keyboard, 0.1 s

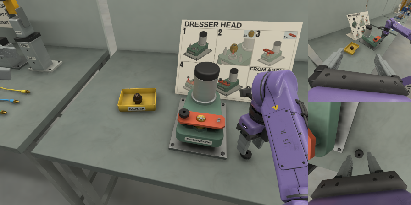R 245 487 334, 0 100 0, 94 0 34, 45. L -377 220 421, 85 38 35, 36 5 -93, 94. Base. Camera 1391, -5 67 74, 100 7 0

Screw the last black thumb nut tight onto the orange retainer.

R> f7
